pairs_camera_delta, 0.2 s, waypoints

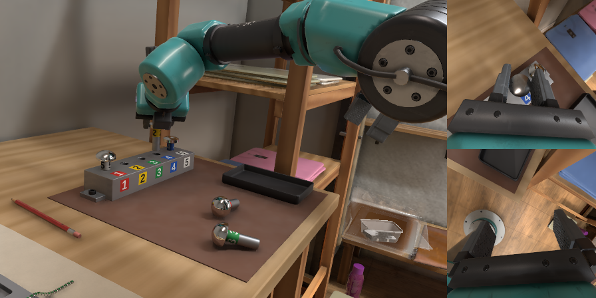R 289 -49 780, -48 83 29, -12 -38 92, 94. L -138 -63 797, -27 34 90, 96 4 28, 34. Camera 281, 11 -96 -26

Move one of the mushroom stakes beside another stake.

R: position x=+0 y=+0 z=+0 | L: position x=-14 y=-1 z=-27 rotation rx=-0.2 ry=+1.4 rz=+0.4 grip=-34
